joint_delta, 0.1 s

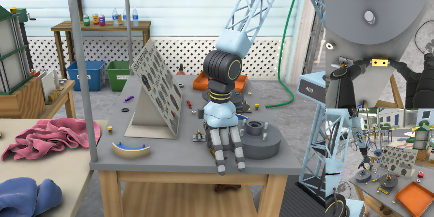R joints 9 34 17 110 -16 38 -62, 677 51 23, 0 0 -100, 17 98 0, 55, tips 0 -40 176, 30 118 162, 0 38 178, -30 117 163. Torso joints 449. Base. Camera 1135 708 555, -35 -83 -44, -92 39 -1

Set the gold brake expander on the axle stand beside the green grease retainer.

R504489503502503510497485t500509498i500492506m500484497r500492505 B500500500
